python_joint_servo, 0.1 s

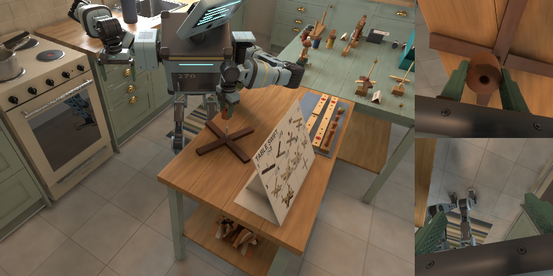R joints 26 127 31 116 132 -91 39, 386 -332 1067, 0 0 -100, 0 -100 0, 110. L joints 127 35 -78 115 -82 102 23, 445 129 922, 0 0 -100, 85 53 1, 42. Torso joints 308. Base. Camera 1442 -34 1661, -74 6 -67, 6 100 3
right.servo_j([0.460, 2.222, 0.542, 2.019, 2.308, -1.581, 0.677])
right.gripper.move(0.110)
left.servo_j([2.214, 0.616, -1.362, 2.009, -1.427, 1.772, 0.399])
left.gripper.move(0.042)
torso.move(0.308)
base.move(0.000, 0.000, 0.000)

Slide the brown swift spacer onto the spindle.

right.servo_j([0.458, 2.222, 0.541, 2.019, 2.307, -1.580, 0.676])
left.servo_j([2.211, 0.614, -1.364, 1.987, -1.434, 1.772, 0.378])
left.gripper.move(0.032)
